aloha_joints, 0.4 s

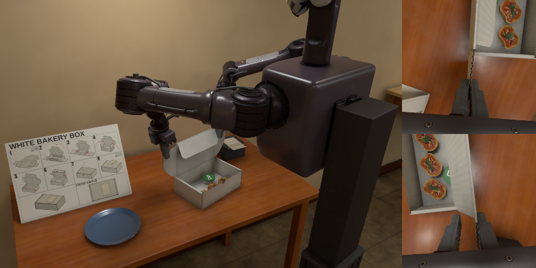R joints 95 29 -114 78 -61 17 47, 559 -124 202, -2 21 -98, 100 9 0, 22. L joints 93 38 -108 86 -65 9 54, 538 163 203, 1 -18 -98, -100 -9 0, 2. Torso joints 856. Base. Camera -447 799 876, 69 -57 -44, -63 -78 2
[1.624, 0.660, -1.891, 1.506, -1.138, 0.165, 0.950, 0.02, 1.666, 0.505, -1.986, 1.367, -1.061, 0.301, 0.822, 0.20, 0.856, 0.000, 0.000, 0.000]

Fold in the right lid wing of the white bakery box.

[1.628, 0.660, -1.892, 1.506, -1.145, 0.165, 0.950, 0.00, 1.706, 0.539, -2.053, 1.351, -1.060, 0.327, 0.770, 0.00, 0.855, 0.000, 0.000, 0.000]
